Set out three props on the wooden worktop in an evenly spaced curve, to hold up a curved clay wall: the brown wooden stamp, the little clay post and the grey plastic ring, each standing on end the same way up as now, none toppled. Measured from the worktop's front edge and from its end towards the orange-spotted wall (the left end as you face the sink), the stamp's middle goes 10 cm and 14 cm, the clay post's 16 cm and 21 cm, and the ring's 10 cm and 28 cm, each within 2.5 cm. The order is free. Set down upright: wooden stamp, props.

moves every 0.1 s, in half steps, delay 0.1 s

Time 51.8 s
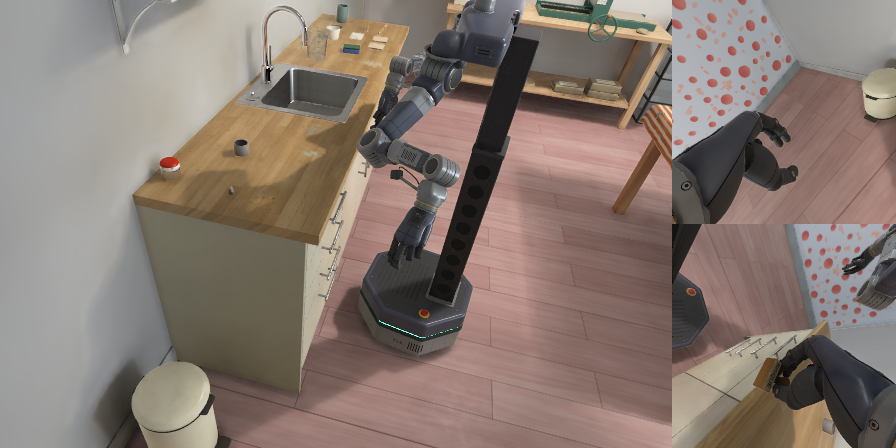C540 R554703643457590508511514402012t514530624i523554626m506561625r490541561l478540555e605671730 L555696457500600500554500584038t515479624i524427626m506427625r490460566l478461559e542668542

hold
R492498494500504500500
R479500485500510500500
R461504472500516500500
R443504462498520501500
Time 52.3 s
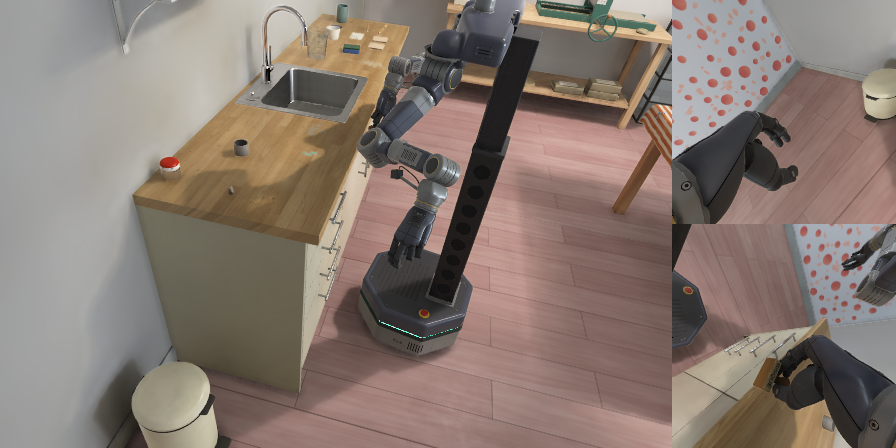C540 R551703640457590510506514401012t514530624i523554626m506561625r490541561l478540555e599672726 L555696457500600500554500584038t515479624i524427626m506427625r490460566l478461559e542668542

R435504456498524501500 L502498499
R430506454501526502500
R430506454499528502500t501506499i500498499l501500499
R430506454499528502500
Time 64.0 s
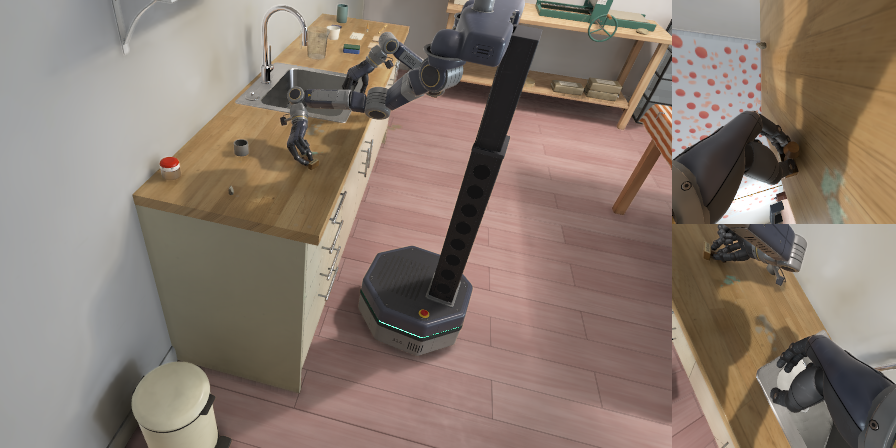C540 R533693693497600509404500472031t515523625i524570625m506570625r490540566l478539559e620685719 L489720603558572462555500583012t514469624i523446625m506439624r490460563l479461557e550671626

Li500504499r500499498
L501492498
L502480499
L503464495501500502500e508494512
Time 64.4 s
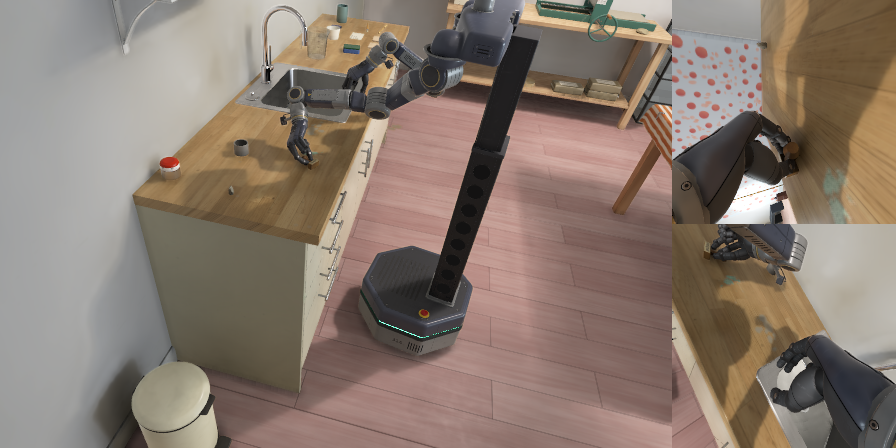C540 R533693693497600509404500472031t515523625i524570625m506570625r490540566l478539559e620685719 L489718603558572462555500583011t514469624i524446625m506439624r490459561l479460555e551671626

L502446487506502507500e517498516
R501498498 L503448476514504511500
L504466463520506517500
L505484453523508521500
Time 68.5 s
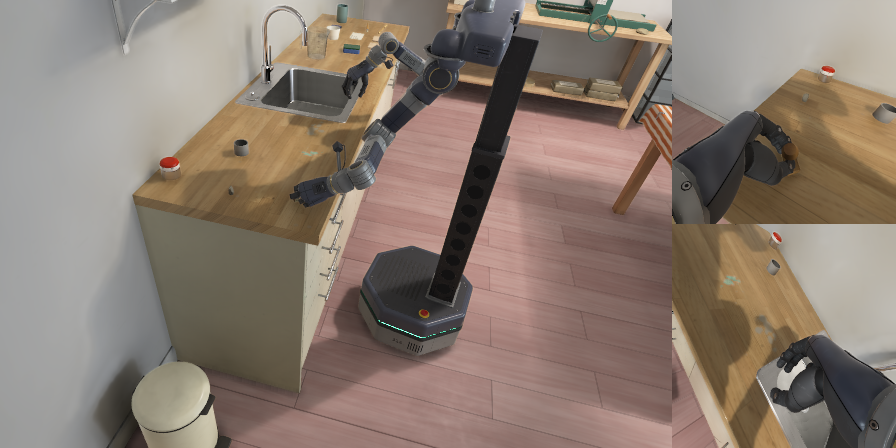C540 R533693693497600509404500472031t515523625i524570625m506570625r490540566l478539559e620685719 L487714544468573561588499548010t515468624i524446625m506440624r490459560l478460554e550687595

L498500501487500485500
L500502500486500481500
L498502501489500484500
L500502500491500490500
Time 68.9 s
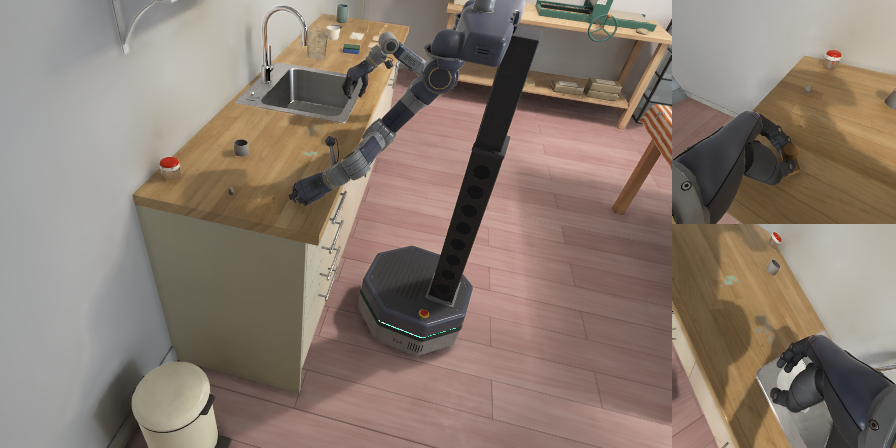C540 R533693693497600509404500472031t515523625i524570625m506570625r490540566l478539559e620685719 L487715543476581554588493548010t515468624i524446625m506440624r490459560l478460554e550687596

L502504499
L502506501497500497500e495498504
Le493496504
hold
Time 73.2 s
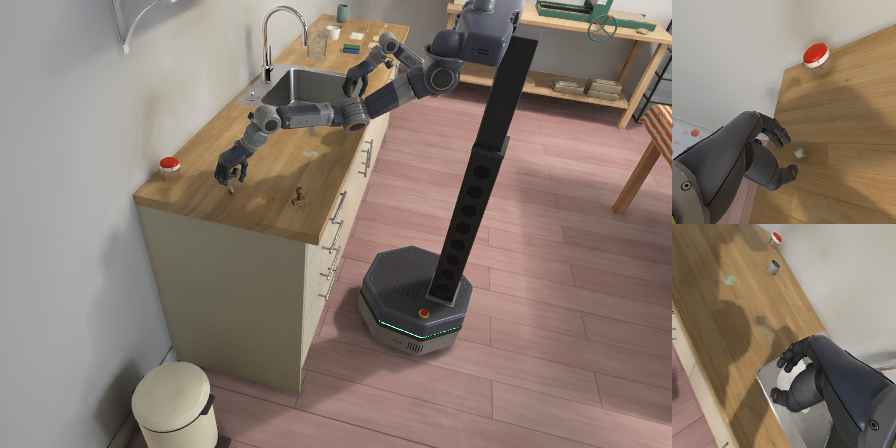C540 R533693693497600509404500472031t515523625i524570625m506570625r490540566l478539559e620685719 L432709550500600500595500532034t515478624i523429625m506429625r490460566l478461560e527666590

L491520505
L491532505498502501500
L495540504
L499536502
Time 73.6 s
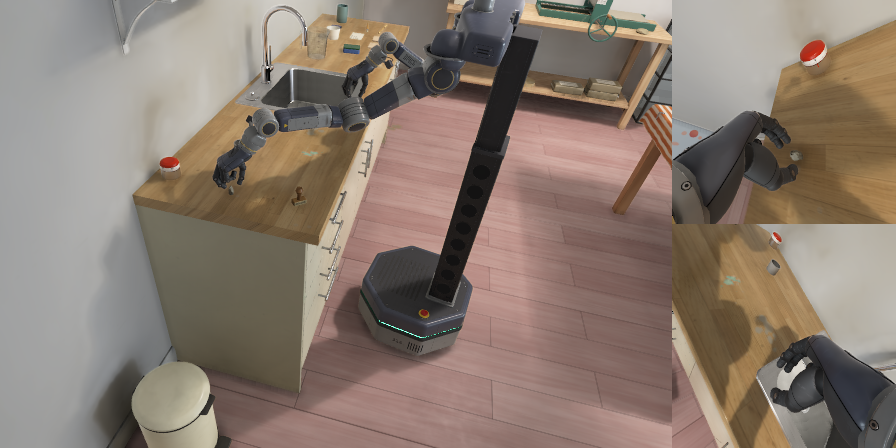C540 R533693693497600509404500472031t515523625i524570625m506570625r490540566l478539559e620685719 L430715551500600500595500531034t515478624i523429625m506429625r490460566l478461560e527666589

L501522502
L502508501
hold
L504498499
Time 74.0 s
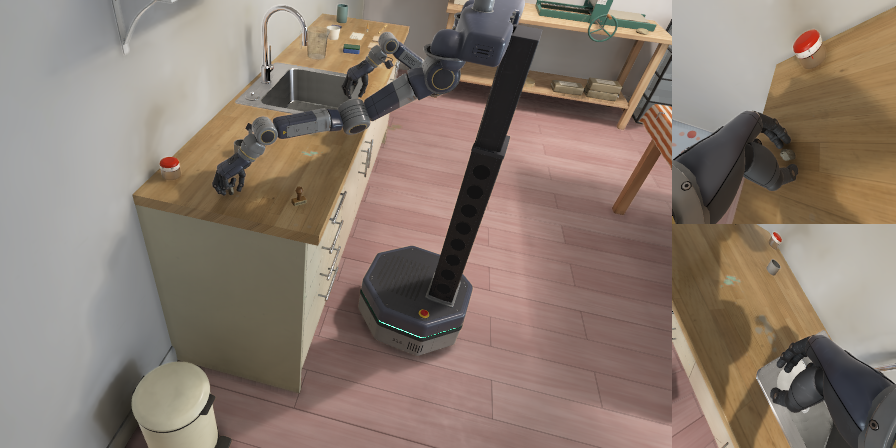C540 R533693693497600509404500472031t515523625i524570625m506570625r490540566l478539559e620685719 L430720551500600500595500531034t515478624i523429625m506429625r490460566l478461560e527667588

Lt500496500i500504500m500505500
hold
L502498501i500504500m500505500
Lt500497500i500504500m500505500
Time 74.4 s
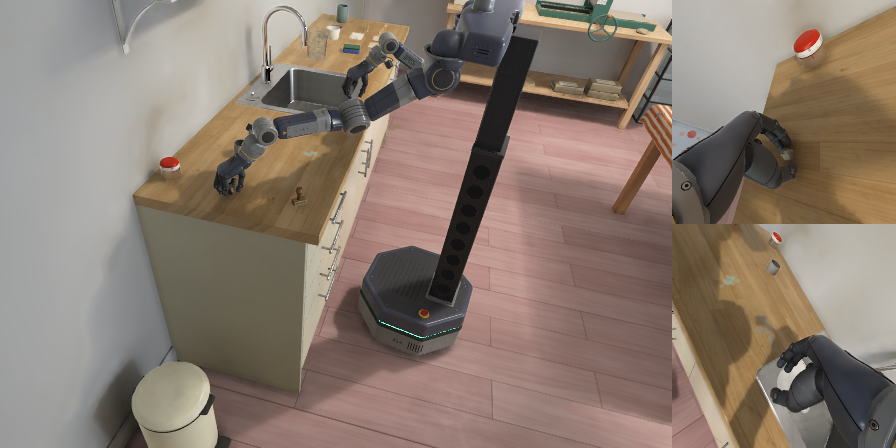C540 R533693693497600509404500472031t515523625i524570625m506570625r490540566l478539559e620685719 L430720551500600500595500531026t515474624i523433625m506434625r490460566l478461560e527667588

Lt500497500i500504500m500505500
Lt500497500i500505500m500505500
Lt500497500i500505500m500505500
Lt500497500i500505500m500505500
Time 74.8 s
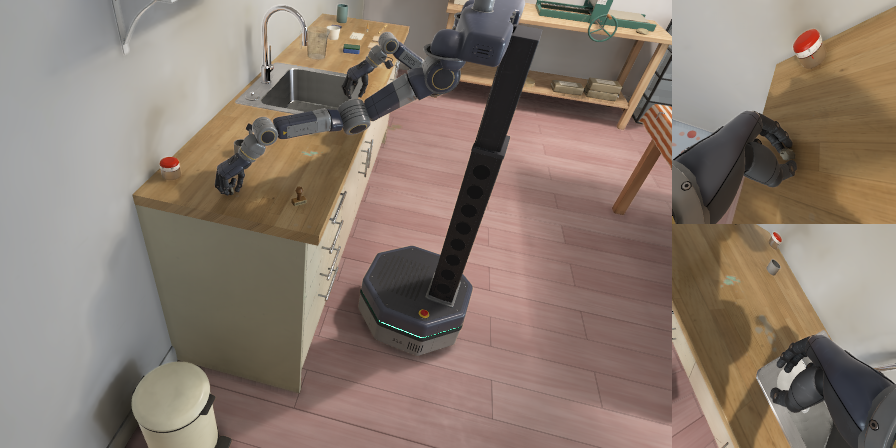C540 R533693693497600509404500472031t515523625i524570625m506570625r490540566l478539559e620685719 L430720551500600500595500531017t516471624i523439625m506440625r490460566l478461560e527667588

Lt499497500i500505500m500505500
Lt499496500i500505500m500505500
Lt500501500i500505500m500505500
Lt500498499i500501499m500501499
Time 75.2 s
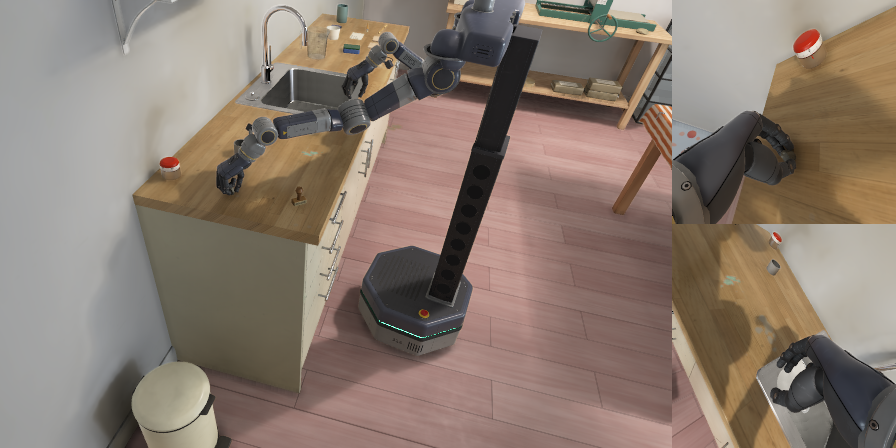C540 R533693693497600509404500472031t515523625i524570625m506570625r490540566l478539559e620685719 L430720551500600500595500531011t515470625i524444626m506445626r490460566l478461560e527667588

Lt501494499i500501499m500501498r500500498l501500498
Lr500500497l501500497
Lt500494499i500502500m500502500
Lm500503499r500500497l500500498
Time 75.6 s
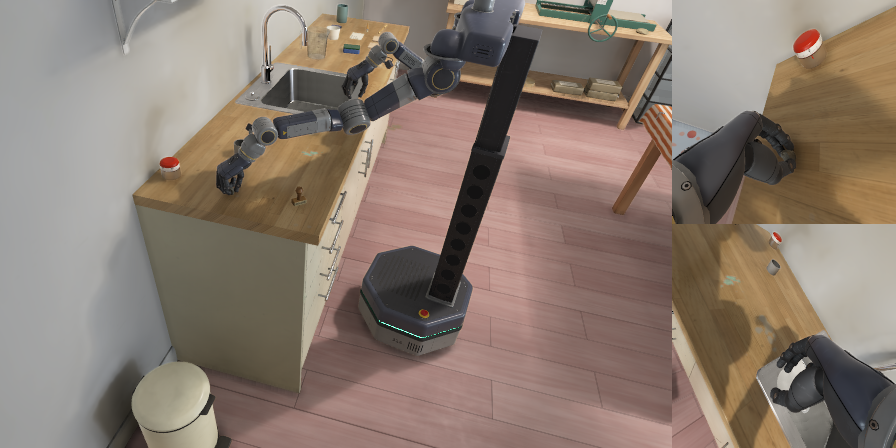C540 R533693693497600509404500472031t515523625i524570625m506570625r490540566l478539559e620685719 L430720551500600500595500531010t515468624i524443625m506445625r490460564l479461558e527667588

Lt500496499i499503499l500499498
Lr500499498
hold
L502492499
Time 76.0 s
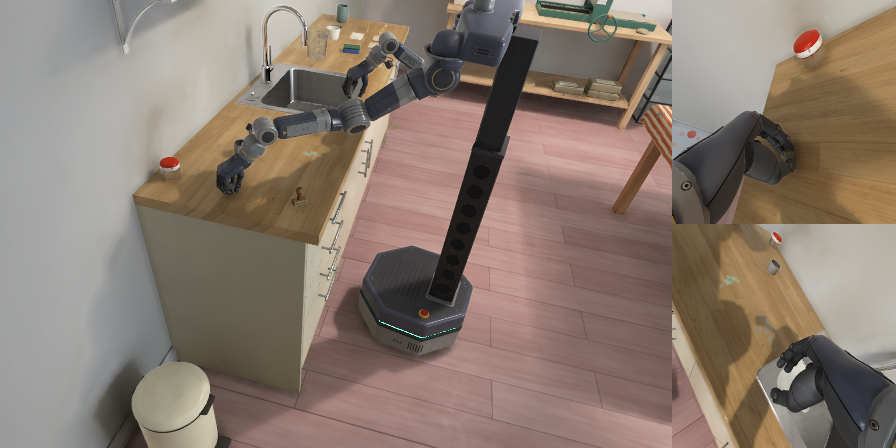C540 R533693693497600509404500472031t515523625i524570625m506570625r490540566l478539559e620685719 L430720551500600500595500531009t515469624i524444625m506445625r490459561l479460555e527667588

L502482499
L509464504
L523450508
L548454515e522520541
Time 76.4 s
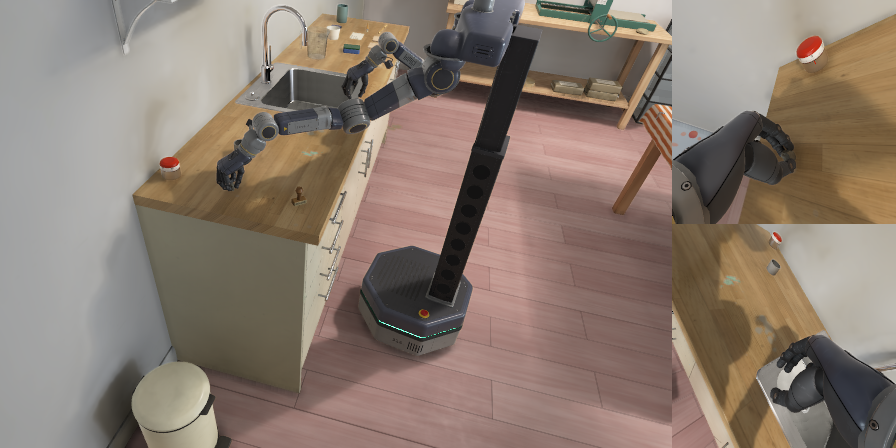C540 R533693693497600509404500472031t515523625i524570625m506570625r490540566l478539559e620685719 L431714551500600500595500531009t515469624i524444625m506445625r491459561l479460555e527667589

L578474523500502500500
L596490530
L603498532502502499500
L603500531502502499500
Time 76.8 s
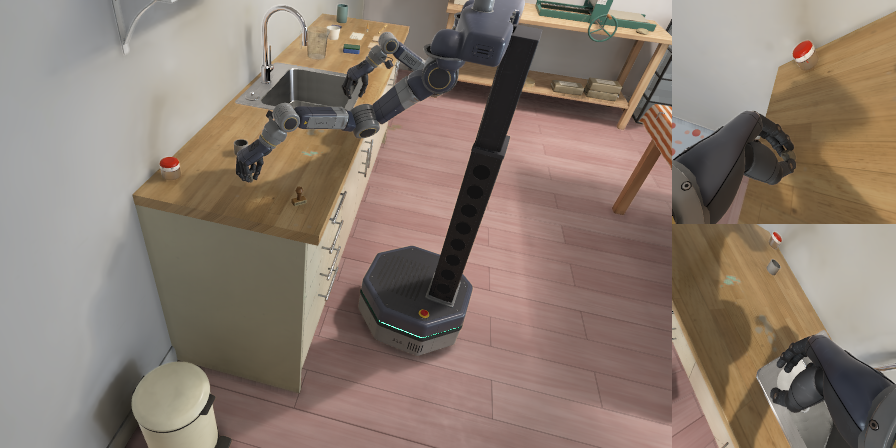C540 R533693693497600509404500472031t515523625i524570625m506570625r490540566l478539559e620685719 L448709557499600500595501530009t515469624i524444625m506445625r491459561l479460555e537675599

L601500531
L598506530499504498500
L594514529t500495499m500501500
L573528522
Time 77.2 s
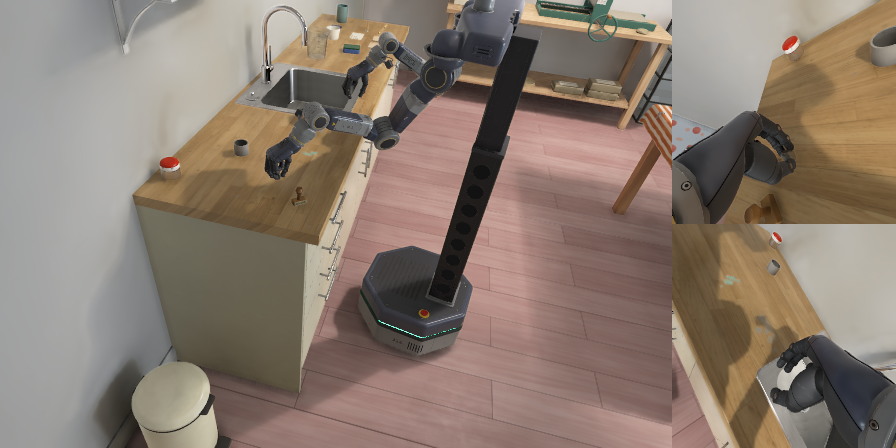C540 R533693693497600509404500472031t515523625i524570625m506570625r490540566l478539559e620685719 L472711564499600499596501528010t515469624i524444625m506445625r491459561l479460555e561690602

L539542512e552520491
L513542502
L502532501
L502518499
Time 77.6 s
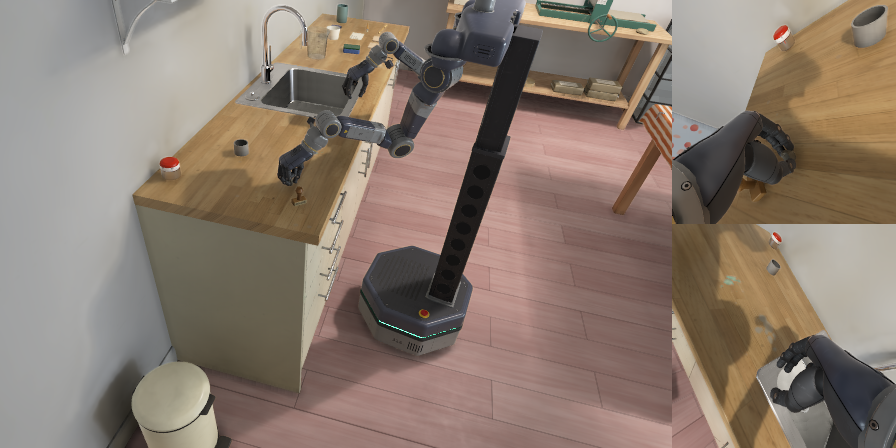C540 R533693693497600509404500472031t515523625i524570625m506570625r490540566l478539559e620685719 L477719566500600500596500528010t515469624i524443625m506445626r491459561l479460555e569693600

L502506499
hold
hold
hold
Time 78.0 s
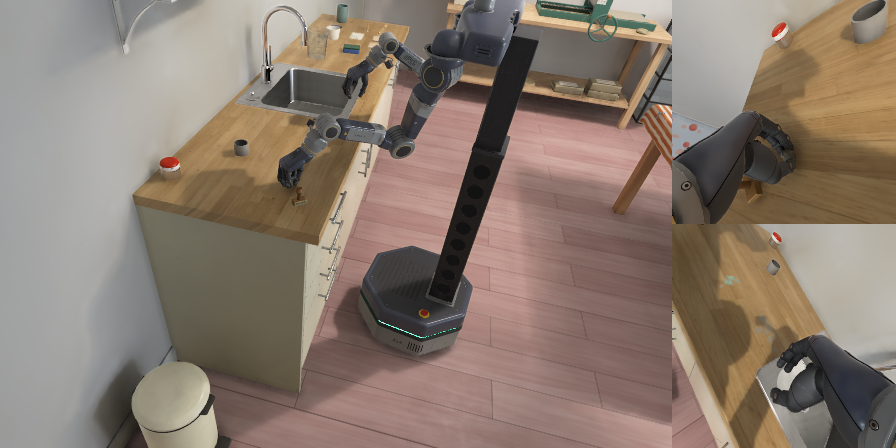C540 R533693693497600509404500472031t515523625i524570625m506570625r490540566l478539559e620685719 L477720566500600500596500528010t515468624i524443625m506445626r491459561l479460555e569693600

Lt500498499i500501499
Lt501500500i500501500m500501500
Lt500501500i500498500m500498500
Lt500503500i500497500m500497500
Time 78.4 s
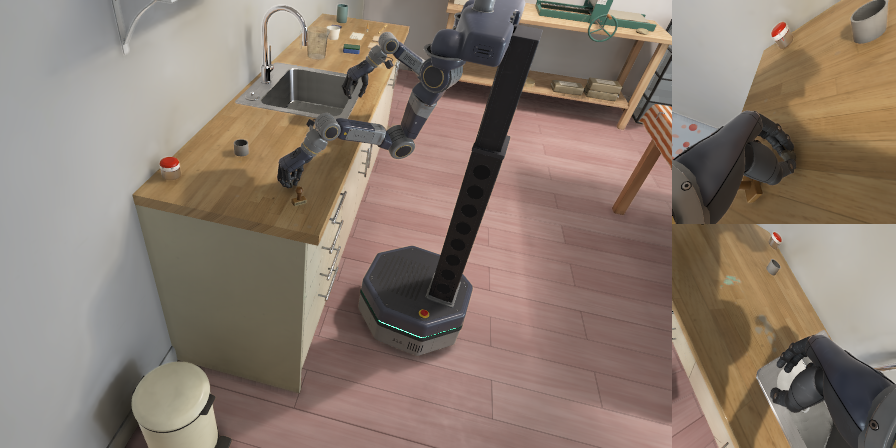C540 R533693693497600509404500472031t515523625i524570625m506570625r490540566l478539559e620685719 L477720566500600500596500528011t516470625i524443626m506444626r491459561l479460555e569693600

Lt500504500i500496500m500495500
Lt500507500i500491500m500489500r500500501l500500501
Lt500504500i500492500r500500502l500500502
Lt500501500
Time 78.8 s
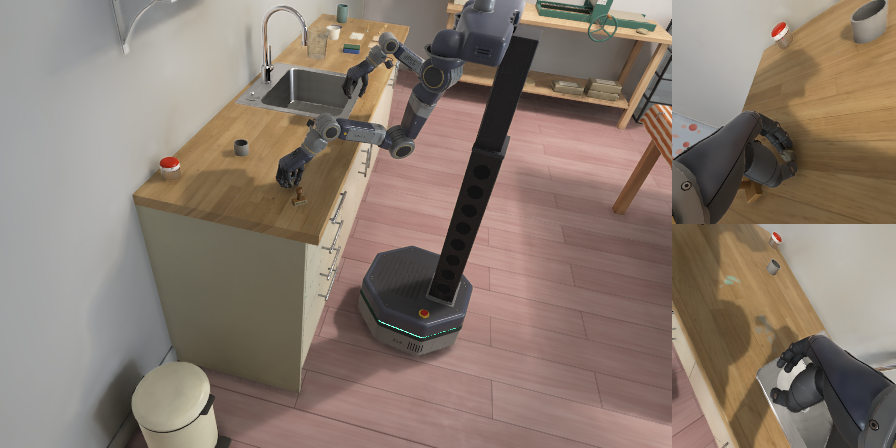C540 R533693693497600509404500472031t515523625i524570625m506570625r490540566l478539559e620685719 L477720566500600500596500528026t515476625i524434625m506434626r491459562l479460556e569693600

Lr500500502l500500502
Lr499500502
hold
Lr500500502l500501501
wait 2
L502488499t500503500i500496500m500497500l501500501
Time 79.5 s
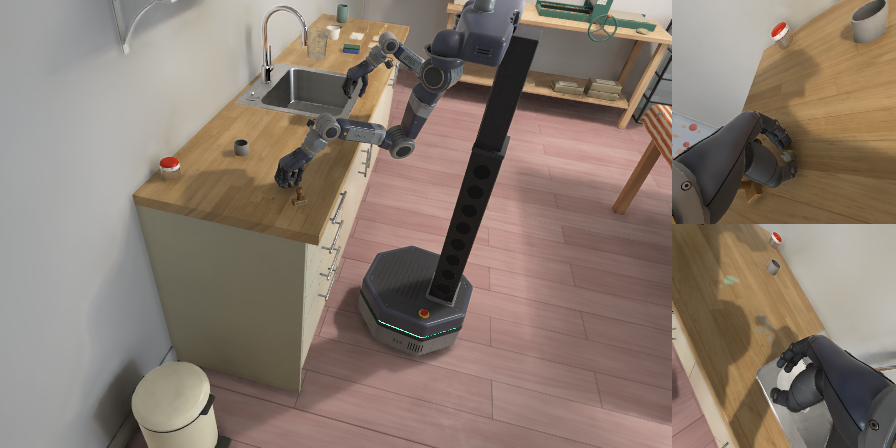C540 R533693693497600509404500472031t515523625i524570625m506570625r490540566l478539559e620685719 L477720566500600500596500528028t515475625i524432625m506432626r490459566l478461559e569693600

L501474502
L494460508
L483450520500502500500t500503500i500497500m500497500r500501500
L462460542500504500500t500511500i500490500m500489500
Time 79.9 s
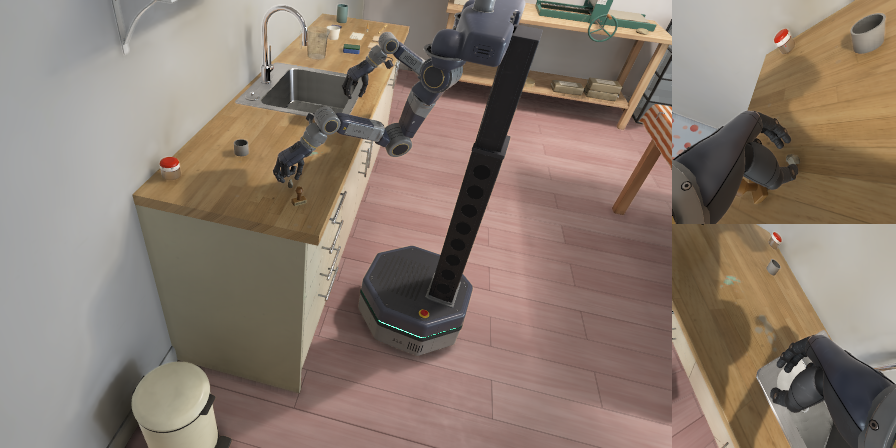C540 R533693693497600509404500472031t515523625i524570625m506570625r490540566l478539559e620685719 L475713567500600500596500528034t515478625i524429625m506429626r490459566l479461560e567692601

L445476562500506500500t500517500i500483500m500482500
L439486570500506500500m500486499
L437488570500506500500
L438488572501506502500
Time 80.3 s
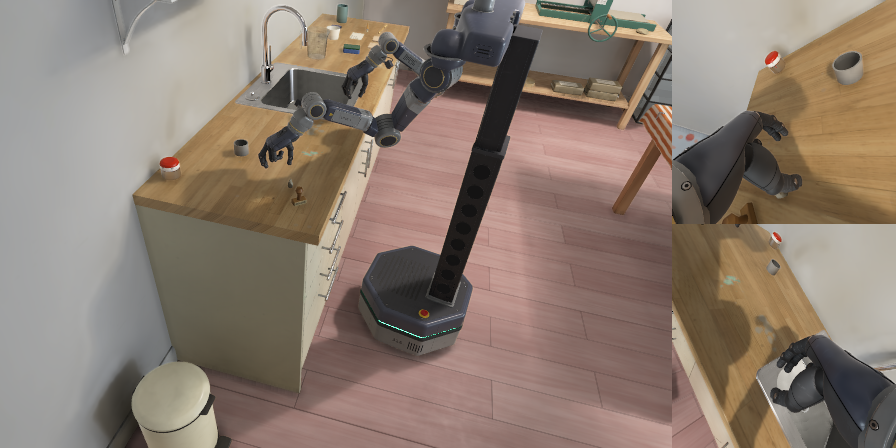C540 R533693693497600509404500472031t515523625i524570625m506570625r490540566l478539559e620685719 L461708583500600500597500523067t515494625i524412625m506412625r490460566l479461560e555685608

L439488570501506502500e458464529
L439488570501506502500
L438488572500506500500
L437490570500506500500
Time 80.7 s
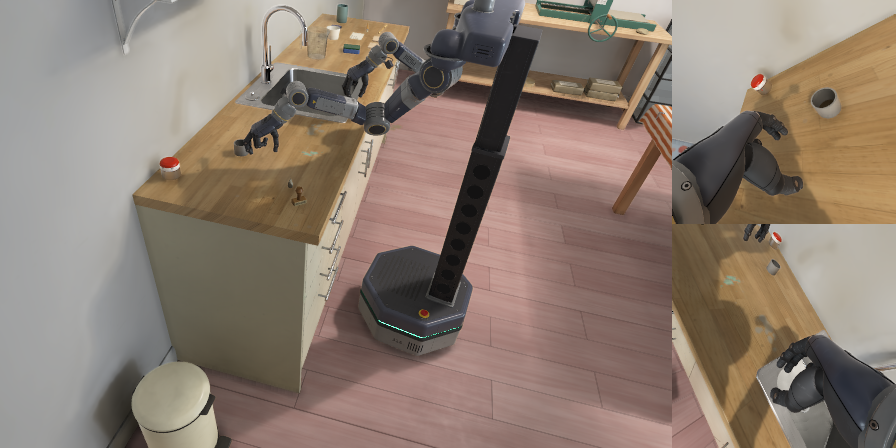C540 R533693693497600509404500472031t515523625i524570625m506570625r490540566l478539559e620685719 L447706599501600500598500519069t515495625i524411625m506411625r490460566l479461560e546677614

L438490568501506502500
L446490559501504502500
L456490550501504502500
L469492536
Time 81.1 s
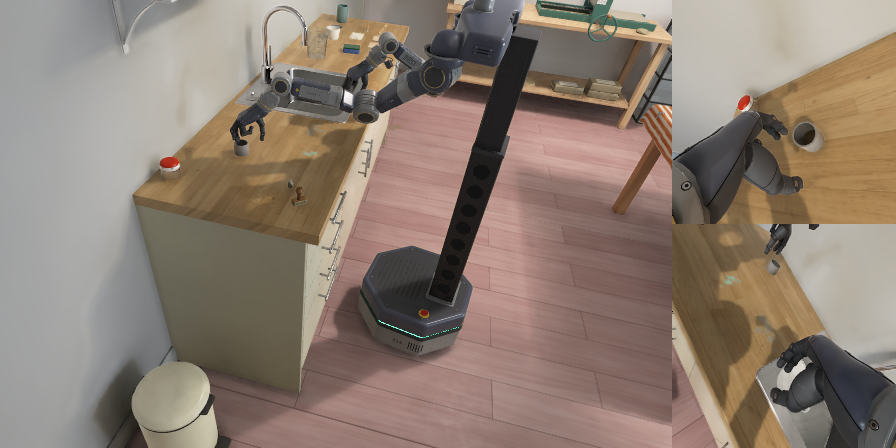C540 R533693693497600509404500472031t515523625i524570625m506570625r490540566l478539559e620685719 L435704613500600500599500515069t515495625i524411625m506411625r490460566l479461560e537668615

L481494522
L493496510
hold
hold
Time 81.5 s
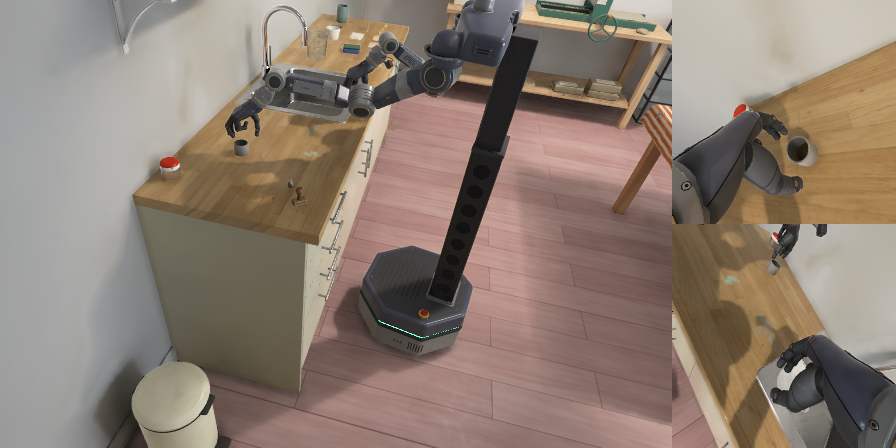C540 R533693693497600509404500472031t515523625i524570625m506570625r490540566l478539559e620685719 L432703616500600500599500514069t515495625i524411625m506411625r490460566l479461560e535665615

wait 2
L498506501
L492516502
L486526502
L484534503500502500500
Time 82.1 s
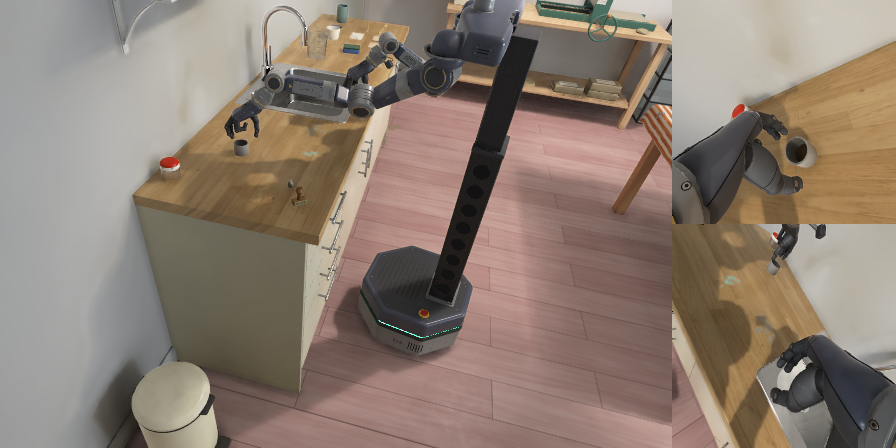C540 R533693693497600509404500472031t515523625i524570625m506570625r490540566l478539559e620685719 L431705616500600500599500515069t515495625i524411625m506411625r490460566l479461560e534665615

L490540501
L496538501t500497500i500503500m500502500
L502528499t500496500i500502500r500500499l500500499
L504518499t500498500i500502500r499500500l499500500
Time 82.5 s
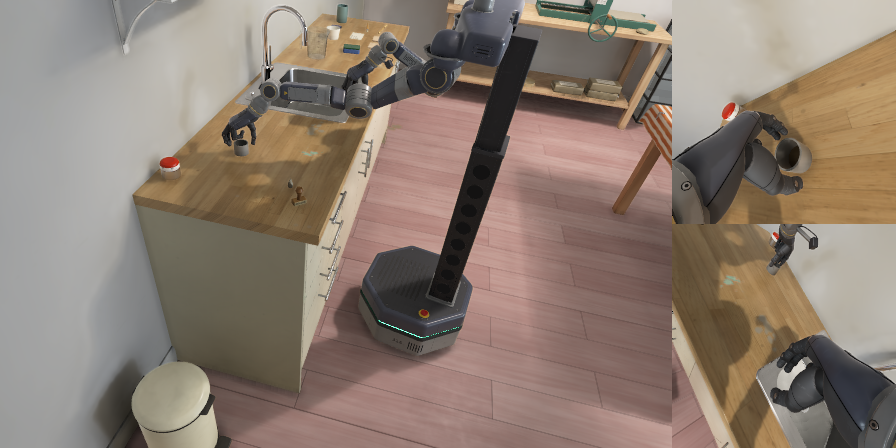C540 R533693693497600509404500472031t515523625i524570625m506570625r490540566l478539559e620685719 L428715617500600500599500514066t515494625i524413625m506412625r490460566l479461560e532664611

L504508499t500496500i500502500m500502500r500500499l500500499
Lt500501500i500501500m500501500r500499500l500500501
Lt500501500l501500500
L502498499t500497500i500504500m500504500r500500501
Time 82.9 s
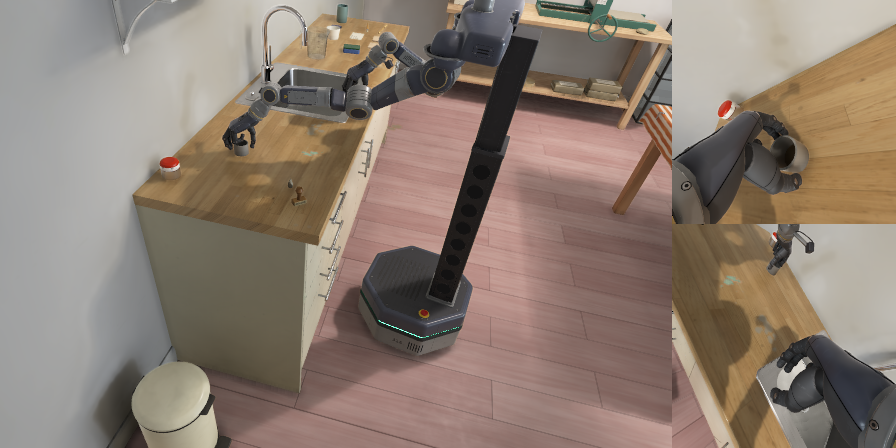C540 R533693693497600509404500472031t515523625i524570625m506570625r490540566l478539559e620685719 L428716617500600500599500514063t515492625i524415625m506414625r490459566l479461560e532665611

Li500505500m500505500
Lt500496500i500505500m500505500
Lt500496500i500505500m500505500
Lt500496500i500505500m500505500
Lt500496500i500505500m500505500
